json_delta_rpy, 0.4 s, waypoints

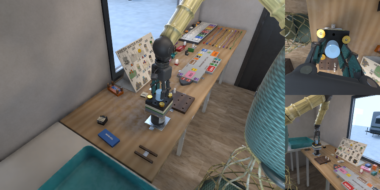R 569 91 212, 0 0 -100, 99 -14 0, 49. Base. Camera 193 676 744, 50 -60 -63, -77 -64 0

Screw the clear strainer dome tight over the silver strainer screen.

{"arm": {"position": {"x": 0.0, "y": -0.2, "z": -0.3}, "rotation": {"roll": 0.0, "pitch": -0.1, "yaw": 48.2}}}
